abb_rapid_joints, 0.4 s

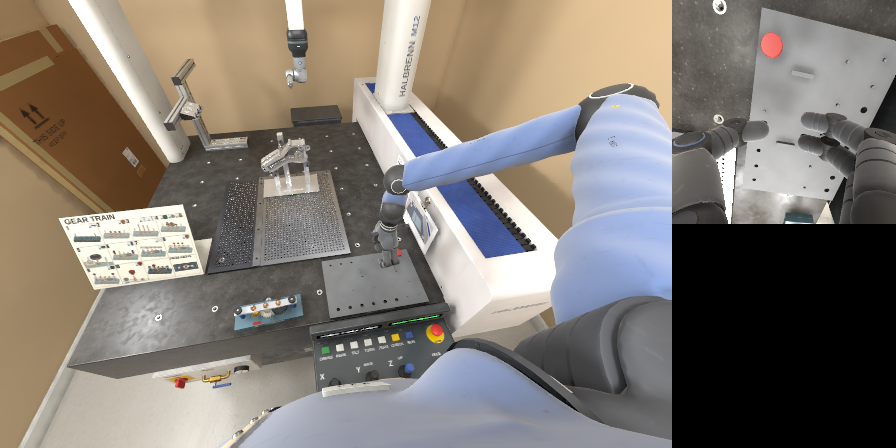R joints 93 55 -125 118 -60 -14 -32, 582 -347 86, 0 0 -100, -100 -2 0, 35, tips 0 -29 158, 15 29 160, -15 29 160. Torso joints 922. Base. Camera 131 -31 873, 63 -18 -75, -28 -96 0
MoveAbsJ [92.6,54.8,-124.5,118.2,-60.2,-13.5,-31.6], vmax, fine, tool0;
g_MoveTo 35.5;
Set_thumb [0.0,-29.3,158.0];
Set_index [15.2,28.7,159.9];
Set_middle [-15.2,28.6,160.2];
Set_torso [922.4];
Set_base [0.0,0.0,0.0];

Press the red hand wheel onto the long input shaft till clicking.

MoveAbsJ [90.8,61.8,-122.7,114.1,-60.2,-13.1,-49.3], vmax, fine, tool0;
Set_thumb [0.0,-29.5,158.1];
Set_index [15.2,28.3,159.8];
Set_middle [-15.2,28.1,160.0];
Set_torso [924.1];
